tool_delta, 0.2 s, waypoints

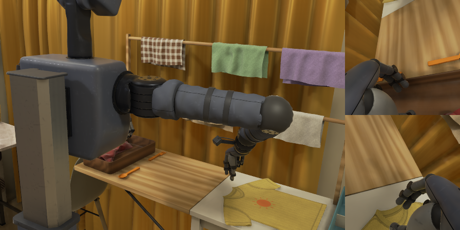R 241 567 1173, 0 100 1, -11 -1 99, 30, tips 15 24 125, 23 69 125, 6 70 125, -10 40 66, -22 39 60. L -223 547 1505, -9 100 1, -99 -9 15, 38, tips 15 -20 124, 24 -73 125, 6 -74 125, -10 -40 66, -21 -39 60. Base. Camera 680, 1 28 96, 100 -4 0

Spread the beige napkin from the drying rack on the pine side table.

R499501498500502502503t500498500i501502500m500502500r500500500l500500500 L500498498501502497494t500498500i500501500m500501500r500500499l501500500 B500500500
